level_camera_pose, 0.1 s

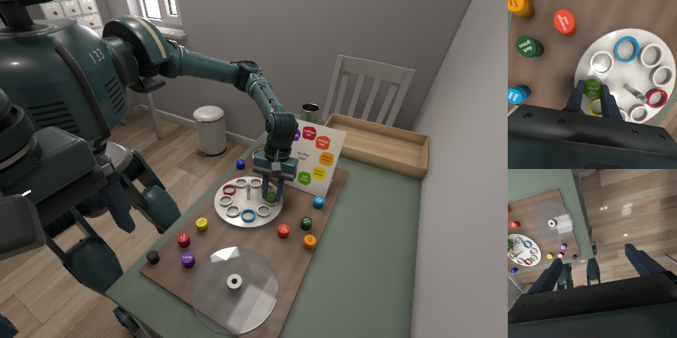R -175 228 127, 0 100 0, -49 0 -87, 110. L 52 519 499, -7 98 -19, -94 0 34, 29. Base. Camera 566, 0 64 76, 100 0 0
R456557282500600500451500413110 L513630375493598481406500534029 B500500500

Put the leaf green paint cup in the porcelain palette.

L513630375493598481406500534044
